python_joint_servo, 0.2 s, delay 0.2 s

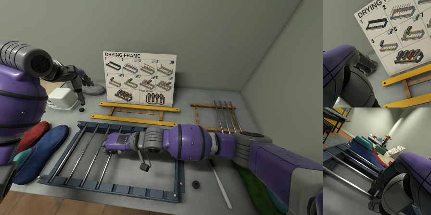R joints 62 23 -81 106 37 -25 8, 356 171 66, 11 46 -88, 23 85 47, 5, tips 15 35 124, 24 55 126, 6 56 125, -11 43 56. L joints 62 37 -18 108 36 -96 25, 552 250 230, 0 0 -100, -100 0 0, 96, tips 15 12 123, 21 -106 124, 4 -106 125, -12 -107 122. Torso joints 467. Base. Head -7 49. Camera 147 -10 552, 66 -9 -75, -13 -99 0
right.servo_j([1.080, 0.405, -1.411, 1.843, 0.649, -0.436, 0.137])
right.gripper.move(0.005)
right.move_thumb(0.015, 0.035, 0.124)
right.move_index(0.024, 0.055, 0.126)
right.move_middle(0.006, 0.056, 0.125)
right.move_ring(-0.011, 0.043, 0.056)
left.servo_j([1.073, 0.643, -0.320, 1.882, 0.628, -1.679, 0.440])
left.gripper.move(0.096)
left.move_thumb(0.015, 0.012, 0.123)
left.move_index(0.021, -0.106, 0.124)
left.move_middle(0.004, -0.106, 0.125)
left.move_ring(-0.012, -0.107, 0.122)
torso.move(0.467)
base.move(0.000, 0.000, 0.000)
head.move(-0.130, 0.848)

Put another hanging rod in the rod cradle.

right.servo_j([1.081, 0.405, -1.412, 1.840, 0.650, -0.435, 0.136])
right.gripper.move(0.012)
right.move_thumb(0.015, 0.032, 0.124)
right.move_index(0.023, 0.058, 0.126)
right.move_middle(0.007, 0.058, 0.126)
